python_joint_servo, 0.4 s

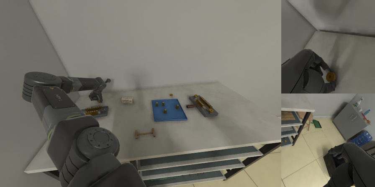R joints 5 80 46 130 -90 102 -147, 319 -387 242, 0 0 -100, 100 0 0, 96, tips 15 -12 123, 21 106 124, 4 106 125, -13 107 122, -28 104 102. L joints 56 114 -85 82 69 -64 102, 117 805 16, 0 0 -100, 47 -88 0, 11, tips 15 -27 124, 15 -64 126, 6 -43 74, -10 -40 66, -21 -39 59. Torso joints 245. Base. Head 56 32. Camera 82 75 501, 43 70 -57, 82 -57 -7
right.servo_j([0.095, 1.398, 0.805, 2.265, -1.572, 1.785, -2.564])
right.gripper.move(0.096)
right.move_thumb(0.015, -0.012, 0.123)
right.move_index(0.021, 0.106, 0.124)
right.move_middle(0.004, 0.106, 0.125)
right.move_ring(-0.013, 0.107, 0.122)
right.move_little(-0.028, 0.104, 0.102)
left.servo_j([0.971, 1.988, -1.478, 1.438, 1.210, -1.111, 1.779])
left.gripper.move(0.011)
left.move_thumb(0.015, -0.027, 0.124)
left.move_index(0.015, -0.064, 0.126)
left.move_middle(0.006, -0.043, 0.074)
left.move_ring(-0.010, -0.040, 0.066)
left.move_little(-0.021, -0.039, 0.059)
torso.move(0.245)
base.move(0.000, 0.000, 0.000)
head.move(0.969, 0.561)

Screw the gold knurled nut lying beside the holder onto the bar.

left.gripper.move(0.000)
left.move_thumb(0.016, -0.042, 0.121)
left.move_index(0.017, -0.049, 0.121)
left.move_middle(0.006, -0.043, 0.071)
left.move_ring(-0.010, -0.040, 0.063)
left.move_little(-0.021, -0.039, 0.056)
